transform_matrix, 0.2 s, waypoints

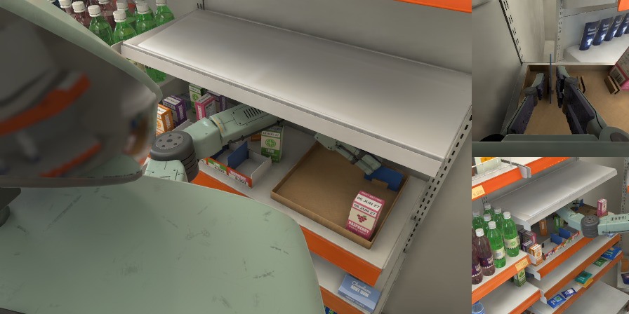R 755 -340 825, -38 -82 -42, -91 42 0, 19. Base. Camera 70 -172 1417, 72 19 -67, 22 -97 -4
matrix: -0.177 -0.907 -0.381 0.755 -0.381 0.421 -0.823 -0.340 0.907 -0.001 -0.420 0.825; gripper: 0.019
base: 0.000 0.000 0.000

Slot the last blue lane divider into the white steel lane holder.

matrix: -0.178 -0.908 -0.380 0.751 -0.382 0.419 -0.824 -0.351 0.907 -0.002 -0.421 0.819
